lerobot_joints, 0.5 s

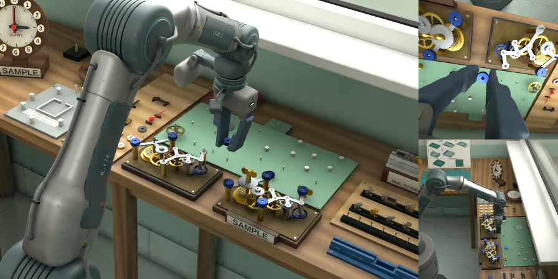R joints 12 27 92 3 59 9, 596 -109 77, 3 3 -100, 37 93 4, 20. Torso joints 25. Base. Camera -617 -439 934, 79 24 -56, 32 -95 5
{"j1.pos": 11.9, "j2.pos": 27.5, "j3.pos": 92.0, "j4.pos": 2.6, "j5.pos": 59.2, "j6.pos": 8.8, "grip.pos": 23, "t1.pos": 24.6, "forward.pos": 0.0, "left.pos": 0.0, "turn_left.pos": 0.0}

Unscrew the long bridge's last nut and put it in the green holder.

{"j1.pos": 23.3, "j2.pos": 35.0, "j3.pos": 85.5, "j4.pos": 9.8, "j5.pos": 56.5, "j6.pos": 14.2, "grip.pos": 12, "t1.pos": 24.6, "forward.pos": 0.0, "left.pos": -0.2, "turn_left.pos": 0.0}
